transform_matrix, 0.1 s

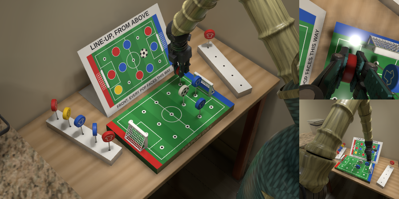R 697 -427 121, -2 -15 -99, -99 14 0, 14. Camera 10 686 1462, 39 -52 -76, -79 -61 0
matrix: -0.139 -0.990 -0.022 0.697 -0.978 0.141 -0.154 -0.427 0.156 0.000 -0.988 0.121; gripper: 0.014

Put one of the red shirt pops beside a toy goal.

matrix: -0.139 -0.990 -0.022 0.697 -0.978 0.141 -0.154 -0.427 0.155 0.000 -0.988 0.121; gripper: 0.036
